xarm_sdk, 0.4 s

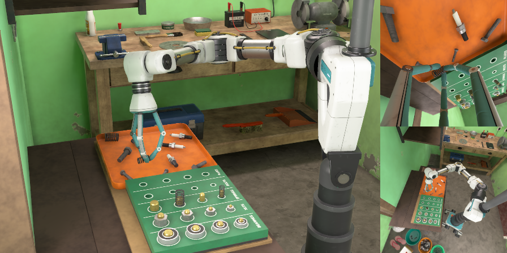R 571 -68 79, -8 29 -95, -74 62 25, 13, tips 0 -16 198, 5 3 196, -13 9 199. Base. Camera 401 1334 825, 3 -91 -41, -100 -3 -1
arm.set_servo_cartesian([570.8, -68.0, 78.9, 165.2, 9.2, -132.3])
arm.set_gripper_position(63)
arm.move_thumb(0.0, -16.1, 198.4)
arm.move_index(5.4, 3.3, 196.3)
arm.move_middle(-13.3, 9.0, 199.1)
base.move(0.0, 0.0, 0.0)

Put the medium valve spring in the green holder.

arm.set_servo_cartesian([536.4, -30.3, 96.0, 149.5, 4.8, -148.8])
arm.set_gripper_position(0)
arm.move_thumb(0.0, -9.8, 196.5)
arm.move_index(5.1, 3.0, 195.7)
arm.move_middle(-7.3, -2.0, 196.1)
